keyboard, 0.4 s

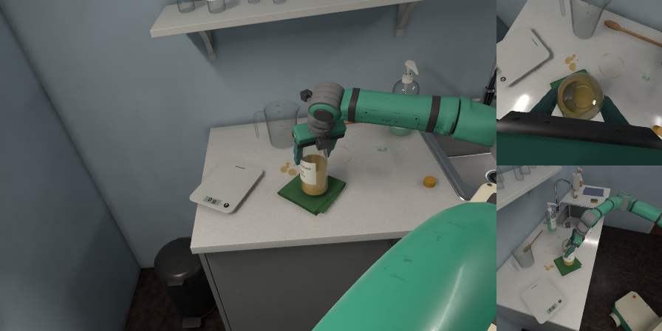R 91 686 865, -10 90 43, 98 0 22, 80. Camera 825, -9 62 78, 99 14 0

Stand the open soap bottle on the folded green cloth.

> f5 x10
